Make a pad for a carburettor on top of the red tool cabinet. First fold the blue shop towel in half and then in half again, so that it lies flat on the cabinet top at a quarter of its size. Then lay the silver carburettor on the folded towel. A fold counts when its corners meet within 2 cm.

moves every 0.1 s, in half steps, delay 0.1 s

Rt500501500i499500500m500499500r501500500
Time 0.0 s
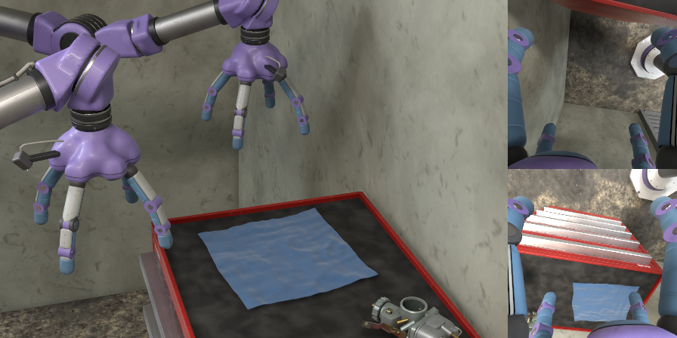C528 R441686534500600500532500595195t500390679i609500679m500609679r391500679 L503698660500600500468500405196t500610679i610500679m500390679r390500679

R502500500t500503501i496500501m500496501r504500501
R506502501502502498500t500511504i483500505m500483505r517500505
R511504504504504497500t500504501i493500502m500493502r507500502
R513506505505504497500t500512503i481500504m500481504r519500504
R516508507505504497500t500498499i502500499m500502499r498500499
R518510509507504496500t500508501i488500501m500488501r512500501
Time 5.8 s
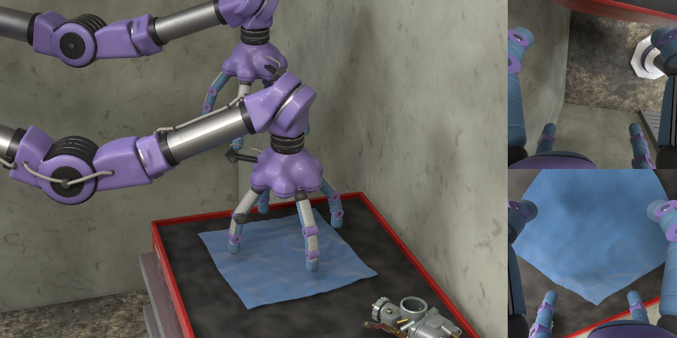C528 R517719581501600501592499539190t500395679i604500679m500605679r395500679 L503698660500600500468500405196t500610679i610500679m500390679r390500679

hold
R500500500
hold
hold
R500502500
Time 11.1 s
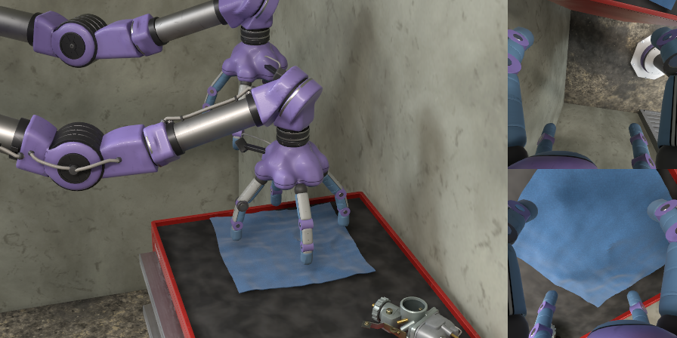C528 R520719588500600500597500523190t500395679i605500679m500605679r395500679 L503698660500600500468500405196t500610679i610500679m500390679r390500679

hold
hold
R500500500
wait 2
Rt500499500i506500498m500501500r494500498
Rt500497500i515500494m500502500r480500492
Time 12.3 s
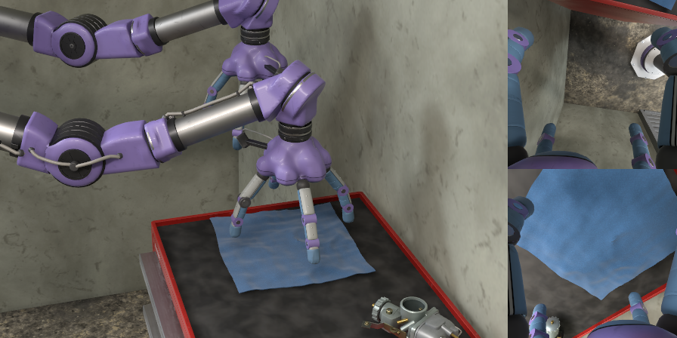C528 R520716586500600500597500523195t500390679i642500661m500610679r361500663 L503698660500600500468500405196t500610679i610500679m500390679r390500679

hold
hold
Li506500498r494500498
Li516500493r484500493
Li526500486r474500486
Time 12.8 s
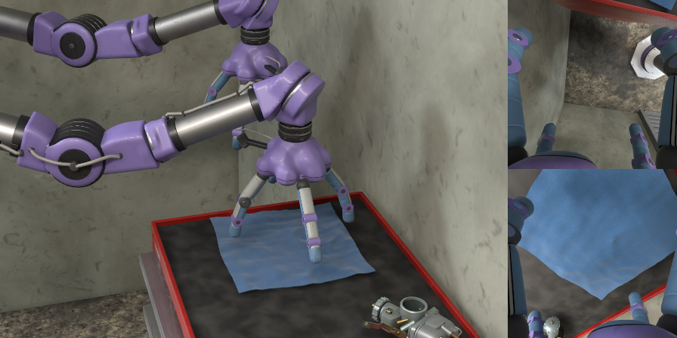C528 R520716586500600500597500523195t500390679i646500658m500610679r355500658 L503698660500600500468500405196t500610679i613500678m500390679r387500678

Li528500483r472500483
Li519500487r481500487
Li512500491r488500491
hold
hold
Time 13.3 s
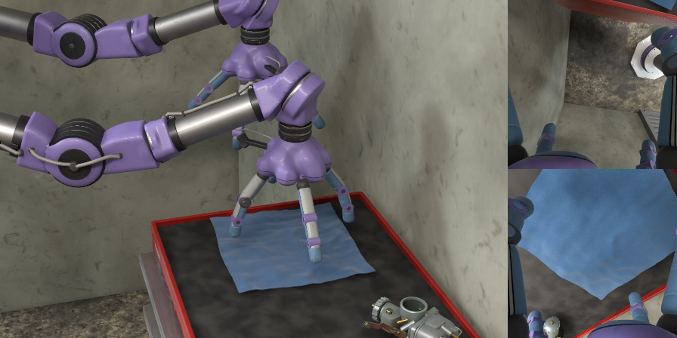C528 R520716586500600500597500523195t500390679i646500658m500610679r355500658 L503698660500600500468500405196t500610679i644500659m500390679r356500659

R501502496t500507500m500493500 L505504503492502500500t500494500m500506500
R502502489500502500500t500513500m500487500 L511508506484504499500t500488500m500512500
R503504485t500512500m500488500 L513512505482506500500t500488500m500512500
R505504483502502502500t500509500m500489500 L512514500481510498500t500491500m500511500
R504504481t500506500m500488500 L511514492479514496500t500494500m500511500
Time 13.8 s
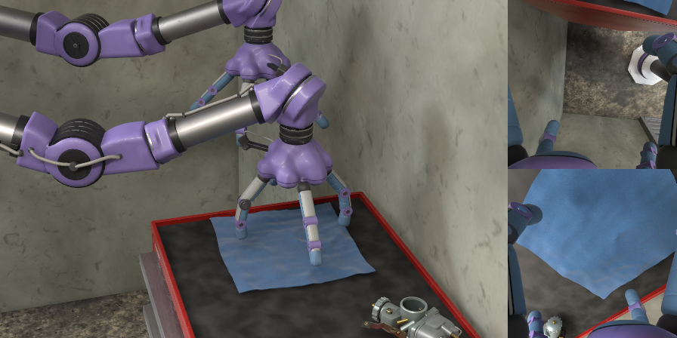C528 R521717584500600500598500522174t500403679i646500658m500597679r355500658 L505699660500599490465491407175t500597679i646500658m500402679r354500658

R506504480502502500500t500505500m500488500 L512516487478518494500t500495500m500511500
R504506481502502500500t500505500m500488500 L511518482478520492500t500495500m500511500
R504504479502502500500t500507500m500488500 L509520476478522492500t500493500m500511500
R506504478502502500500t500508500m500488500 L509522476478524490500t500493500m500511500
R506504478502504500500t500508500m500488500 L511520473479524488500t500492500m500512500
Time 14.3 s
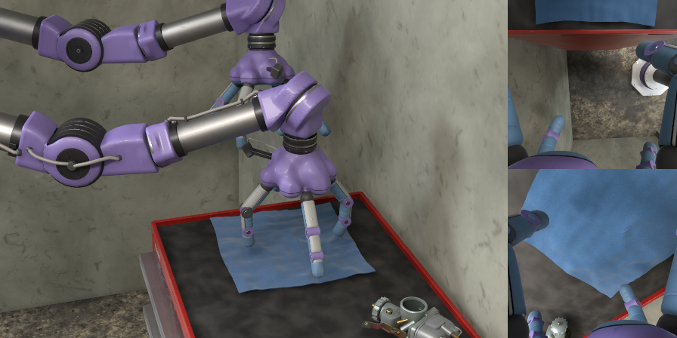C528 R522718578500600503598500520147t500413679i646500658m500579679r355500658 L508704655502596471448476418149t500588679i646500658m500419679r354500658

R506504478t500508500m500488500 L508524470479524486500t500492500m500512500
R506506478502502500500t500508500m500488500 L507524466478524484500t500492500m500512500
R504506479502502502500t500508500m500488500 L507524466478524482500t500492500m500512500
R504504479t500509500m500488500 L507524464480524482500t500492500m500512500
R504504481502502500500t500509500m500488500 L507524464482524481500t500492500m500512500
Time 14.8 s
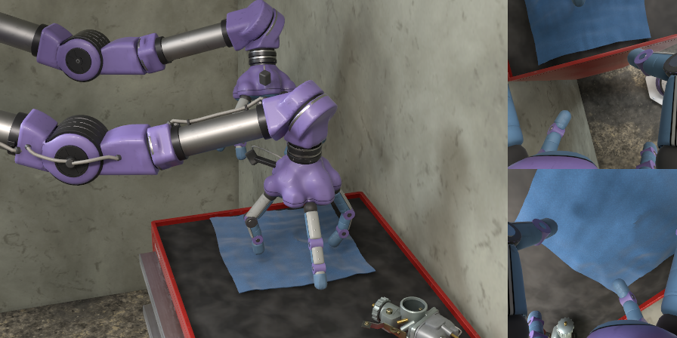C528 R523719573499600504598500518117t500425679i646500658m500562679r355500658 L510710646506588452428471437119t500575679i646500658m500436679r354500658

R505504483502504500500t500511500m500488500 L505524464482524479500t500489500m500512500
R505504483t500512500m500488500 L505524464482522479500t500489500m500513500
R505502483t500512500m500488500 L503524465482520479500t500488500m500513500
R505504485502502500500t500512500m500495500 L503522465484520479500t500488500m500511500
R503504485t500512500m500494500 L501522465485518478500t500487500m500506500
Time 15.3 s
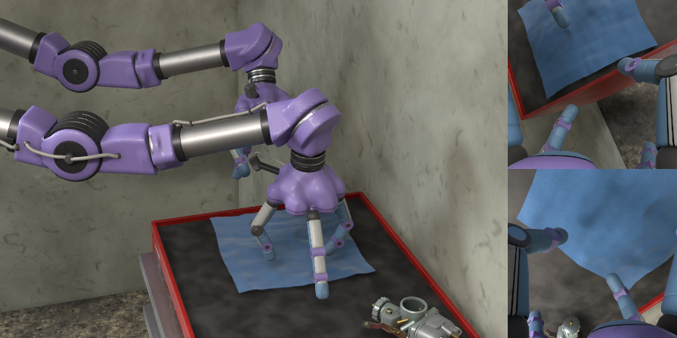C528 R524720568499600506599500516082t500443679i646500658m500544679r355500658 L512715636510577437412477459085t500559679i646500658m500455679r354500658

R504502487t500513500 L502520467485516478500t500487500m500504500
R502502489500502500500m500499500 L500520469488514480500t500487500
R502502491t500506498i499500501m500490497r502500501 L500518471488514480500t500495498i499500501m500509497r501500501
R502502491t500504500i500500499m500499500r499500499 L500514471488512482500t500495500i500500499m500501500r500500499
R503500493t500505498i499500501m500492497r501500501 L499512476491510484500t500498500m500499500
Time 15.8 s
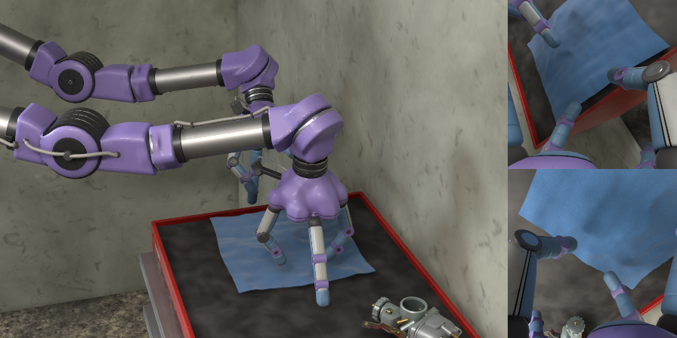C528 R525721565499600507599500515059t500458678i645500658m500537678r356500659 L512720627513567427404491474059t500542678i646500658m500463678r354500658

R501500496t500502501i501500499m500504501r498500499 L498512480493508487500
R502502498502500500500i504500496m500503501 L499510484496506489500i505500496r495500496
R502500498t500499501i503500497 L500506488496504491500i505500496r495500496
hold
Ri504500497
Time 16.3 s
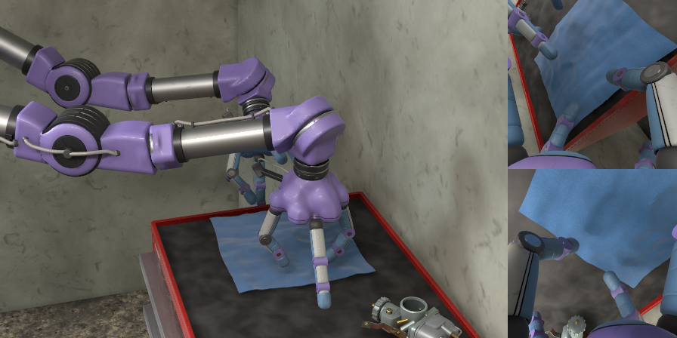C528 R525721564499600507599500515059t500460679i644500660m500539679r354500657 L512722622516562423402500480060t500540679i645500659m500461679r355500659

hold
Ri502500498
hold
R502508500 L503506495
R504518497500498500500 L506516489500498500500
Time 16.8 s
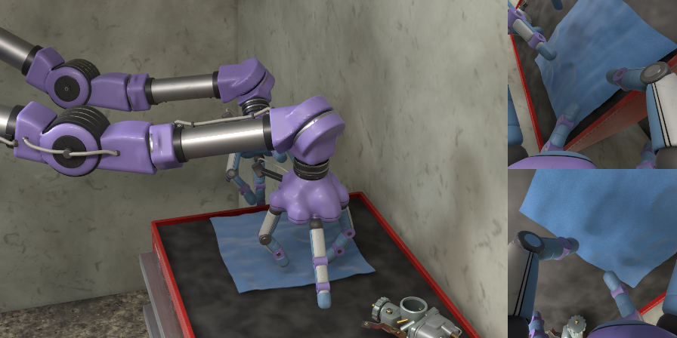C528 R526721564499600507599500515059t500460679i646500657m500539679r354500657 L512722622516562423402500480060t500540679i646500657m500460679r354500657

R504526497 L507526486
R504530499500498500500 L508528488500498500500
R504528499 L506526491
R504522499 L503520495
R502516500 L500516498
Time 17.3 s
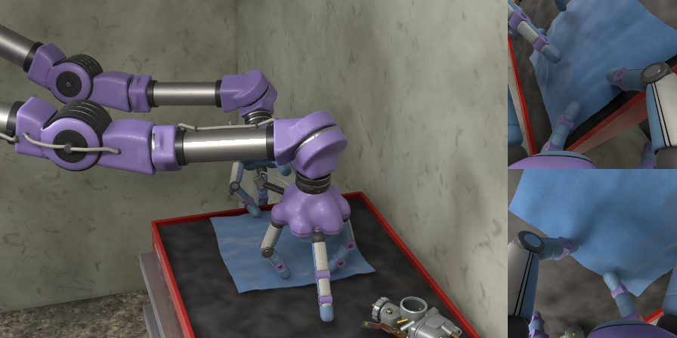C528 R526728564499600507599500516059t500460679i646500657m500539679r354500657 L513728620516562423402500479060t500540679i646500657m500460679r354500657

R502512502 L500512500
R500508500 L500510500
hold
R500504500
hold
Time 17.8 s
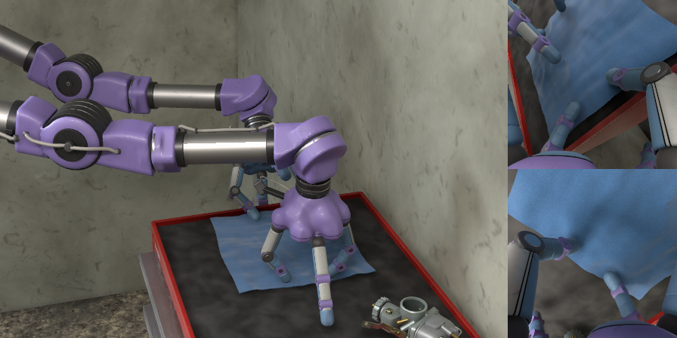C528 R526730564499600507599500516059t500461679i646500657m500539679r354500657 L513730619517562423402500479060t500540679i646500657m500461679r354500657

Rm500501500
Rt500504500m500496500 Lt500495500m500504500
hold
Rt500504500m500496500 Lt500494500m500505500
Rt500504500m500495500 Lt500494500m500505500
Rt500504500 Lt500494500m500505500
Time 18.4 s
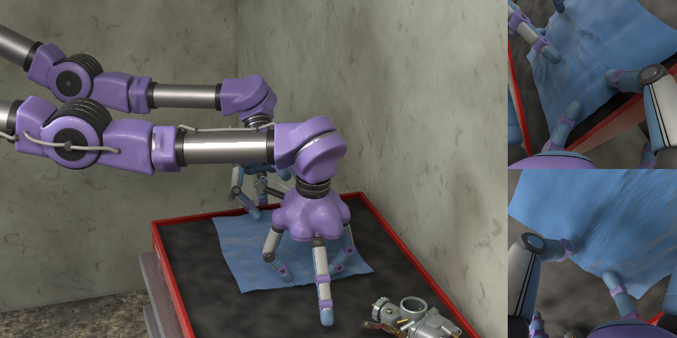C528 R527730564499600507599500516052t500465678i646500657m500536679r354500657 L513730619517562423402500479053t500536679i646500657m500464679r354500657

Rt500504500m500496500 Lt500494500m500505500
Rt500504500m500495500 Lt500494499m500505500
Rt500504500 Lt500493499m500505500
Rt500504500m500495500 Lt500494500m500505500
Rt500504500m500495500 Lt500495500m499505500
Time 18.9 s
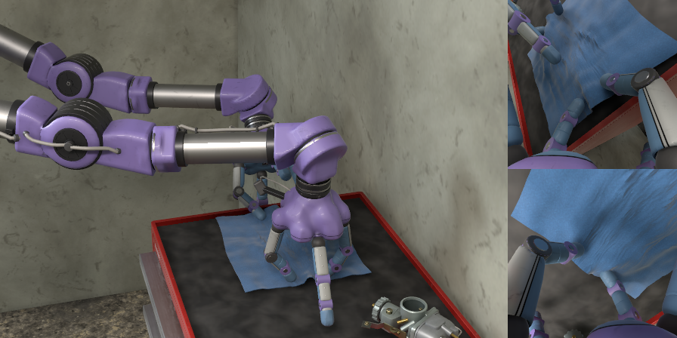C528 R527730564499600507599500516040t500471678i646500657m500530679r354500657 L513730619517562423402500479038t500528679i646500657m501471679r354500657

Rt500504500m500495500 Lt500495500m499506500
Rt500504500m500495500 Lt500494500m500506500
Rt500504500m499495500 Lt500494499m500506499
Rt500504500m499495500 Lt500493499m500506499
Rt500505500m499495500 Lt500494499m500506499
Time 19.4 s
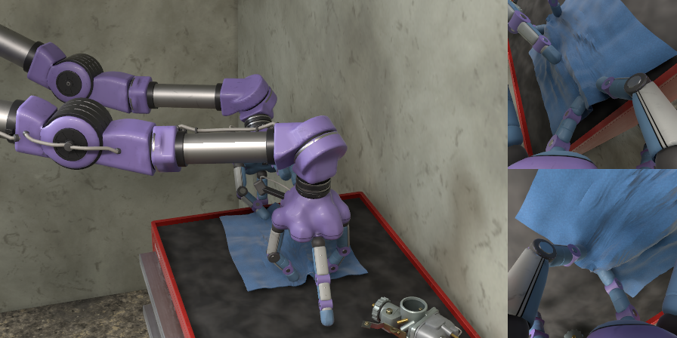C528 R527730564499600507599500516027t500476679i646500657m501523679r354500657 L513730619517562423402500479021t500520679i646500657m500479679r354500657

Rt500505500m499495500 Lt500495500m500505500
Rt500505500m499495500 Lt500495500m500505500
Rt500505500m499495500 Lt500495500m500505500
Rt500505500m500495500 Lt500494500m500505500
Rt500506500m500494500 Lt500494500m500505500
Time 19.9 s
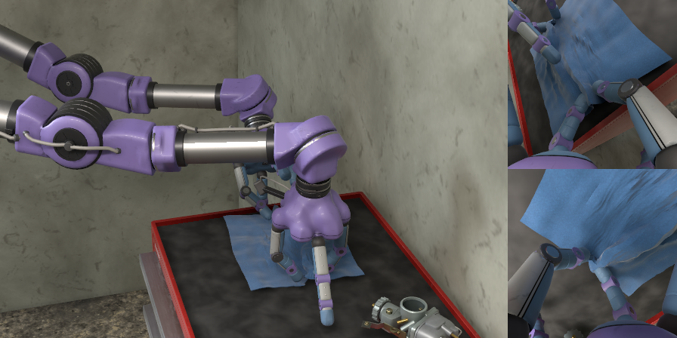C528 R527730564499600507599500516015t500482679i646500657m500517679r354500657 L513730619517562423402500479008t500513679i646500657m500486679r354500657

Rt500506500m500494500 Lt500494499m500506499
Rt500506499m500494499 Lt500493500m500506499
Rt500507499m500493499 Lt500492500m500508501
Rt500506499m500498499
Rt500506500 Lt500491496i498500501m499512494r502500501
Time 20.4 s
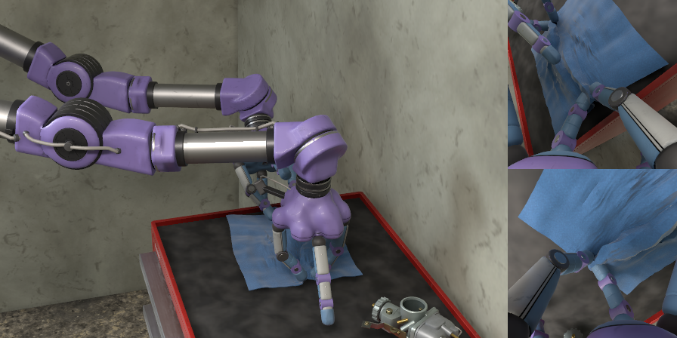C528 R527729564499600507599500516002t500490679i646500657m500511680r354500657 L514730620517561423402500479000t500507682i646500657m501488682r354500657

Rt500503498m500495497 Lt500486493i494500505m499518490r506500505
Rt500505496i497500503m500489495r502500502 Lt500485493i493500506m499519490r507500506
Rt500508494i493500506m500484492r506500505 Li492500506m499520490r508500506
Ri493500506r509500507 Li492500506r508500506
Ri492500506r508500507 Li492500506r508500506
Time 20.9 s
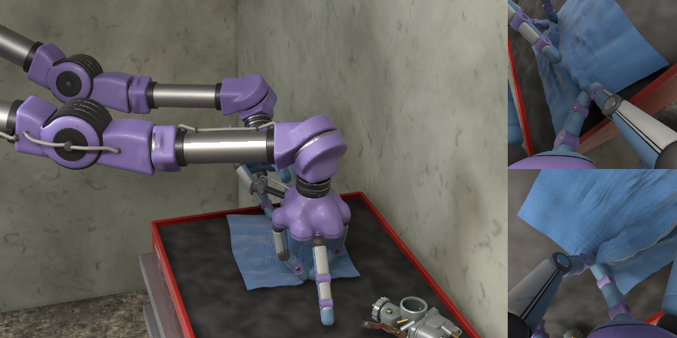C528 R527730564499600507599500516000t500494678i644500660m500508679r356500659 L514730620517561423402500479000t500507682i639500663m501488684r361500663

Ri492500506r508500506 Li492500505r508500505
Ri492500506r508500506 Li492500505r508500505
Ri492500505r508500506 Li492500505r508500505
Ri492500505r508500505 Li492500505r508500505
R500502500t500510494i492500505m500484490r505500503 L500504498t500483491i491500505m499525486r509500505
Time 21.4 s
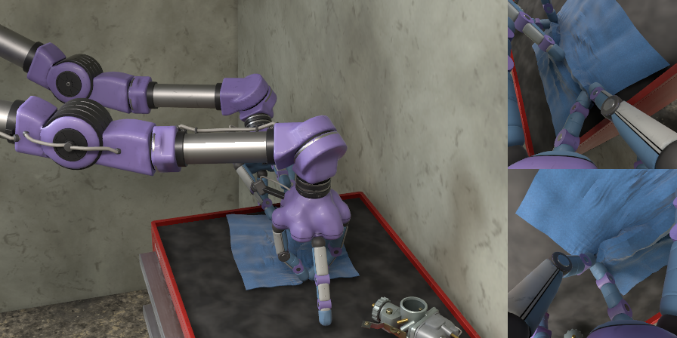C528 R527730564499600507599500516000t500494678i632500669m500508679r368500669 L514730620517561423402501479000t500506682i627500671m501488684r373500671

R500498500t500511494i492500505m500482489r501500501 L500500498t500481490m499527484
R500492500t500512493i493500504m500481488r503500502 L500494498
R500484498504500497500i496500502r503500502 L498486498i497500501r503500501
R498478498507500495500r501500500 L500478500t500485493i497500501m499522488r503500501
R497474496509500494500i498500501r500500499 L500472500t500489494i497500501m499517491r503500501
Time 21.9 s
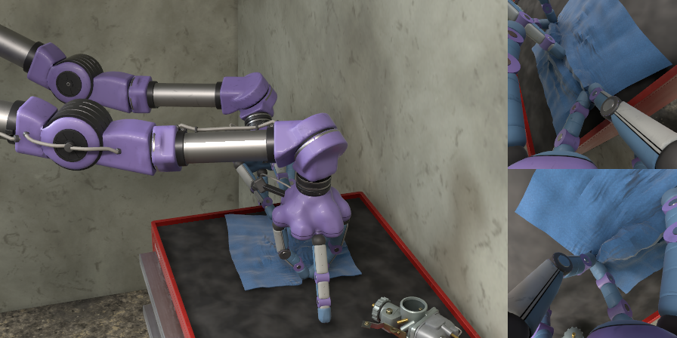C528 R527728564500600508599499516000t500494678i621500675m500508679r375500673 L513729619517562423402500479000t500506682i618500676m501488684r382500676

R498470498511498494500i498500501r501500500 L500468500i499500500r501500500
R498466498513498493500r504500502 L500466500t500488494i502500499r499500499
R498468498511500494500r506500503 L500466500r498500499
R500472498509500494500i499500500 L500470500r497500499
R500480500r504500502 L500480498
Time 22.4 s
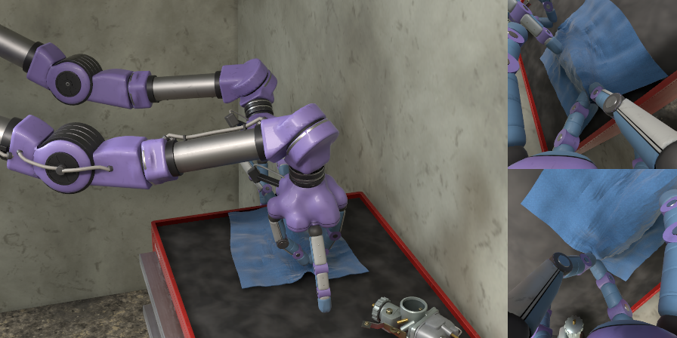C528 R526719564506598518598491516000t500494678i619500676m500508679r379500675 L514720620517562423402500479000t500506682i617500676m501488684r383500676

Rt500509495i496500501m500485491r506500503
R500498500t500502498i494500503m500495497r507500503 L500498500i501500500
Rt500501499i501500499m500496498r500500499
Rt500501498i508500496r492500496
Ri513500493m500496497r487500493
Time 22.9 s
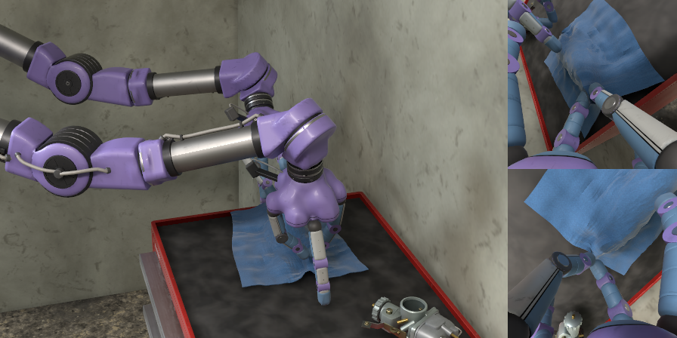C528 R526717564507598519598490516000t500492679i615500677m500508679r385500677 L513718619517562423402500479000t500506682i619500676m501488684r381500676

Rt500501498i511500494m500497497r489500494
R501502504491496504500t500494501i511500494m500505500r489500494
R500504510483494507500t500482502i515500490m500521502r486500491
R500504518479492508500t500470502i518500487m500527502r485500489
R499506515479492506500t500479500m500526500r486500489
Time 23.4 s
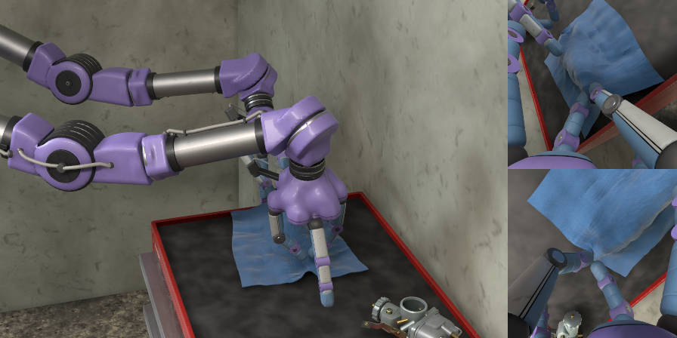C528 R526718564504599514598493519008t500485679i632500668m500513678r368500668 L514718619517562423402500479000t500506682i619500676m501488684r381500676

R500504510486494503500t500486499
R499502504494498501500
Rr499500499
hold
hold
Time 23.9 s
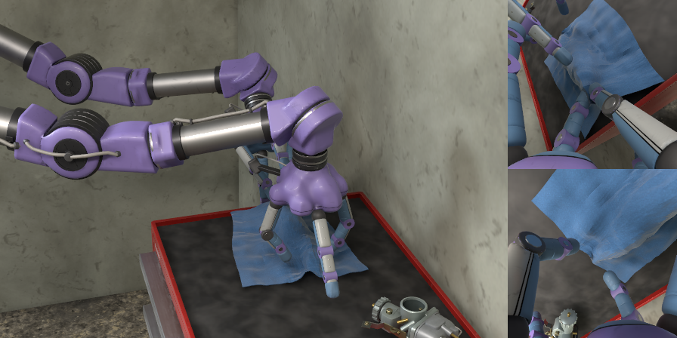C528 R526719566501600504597498523058t500461679i645500658m500539678r354500658 L513718619517562423402500479000t500506682i619500676m501488684r381500676

R499516506500500502500t500501500m500499500
R498532513499500504500
R499540515
R500534510
R499530504
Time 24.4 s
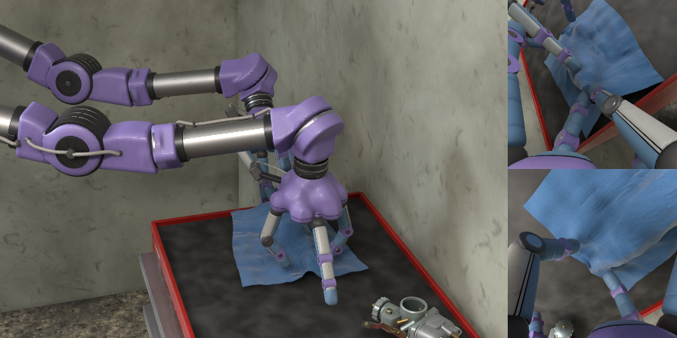C528 R526725568499600503597501523056t500462679i646500658m500538678r354500657 L514718620517562423402500479000t500506682i619500676m501488684r381500676

R500524502
R500518502
R500510500
R500506500
R500502500
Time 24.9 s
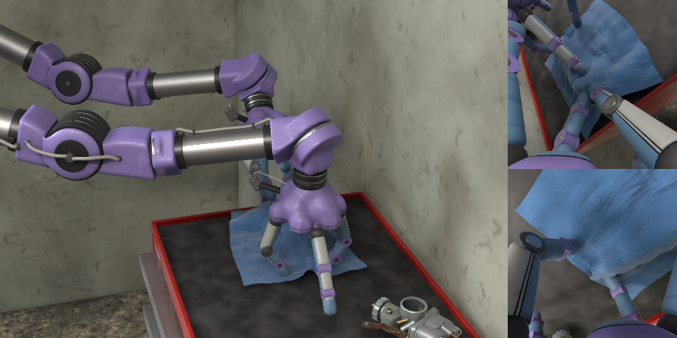C528 R526730569499600504597500523056t500462679i646500658m500538678r354500657 L513718619517562423402500479000t500506682i619500676m501488684r381500676

hold
Rm500500501
hold
Rt500504500m500496500
Rm500495500
Rt500505500m500495500
Rt500504500m500495500
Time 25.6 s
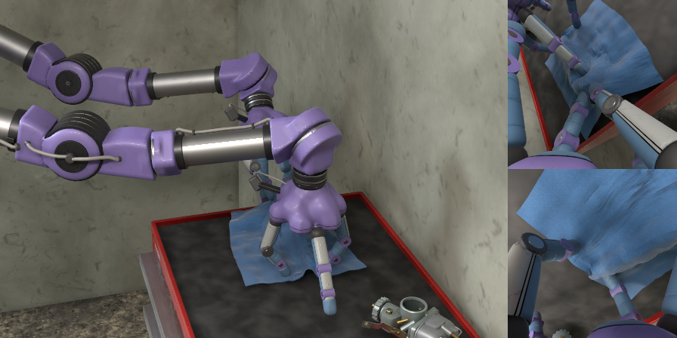C528 R526730569499600504597500523050t500465679i646500658m500535679r354500657 L513718619517562423402500479000t500506682i619500676m501488684r381500676

Rt500504500m500495500
Rt500504500m500495500
Rt500504500m500495500
Rt500504500m500495500
Rt500504500m500496500
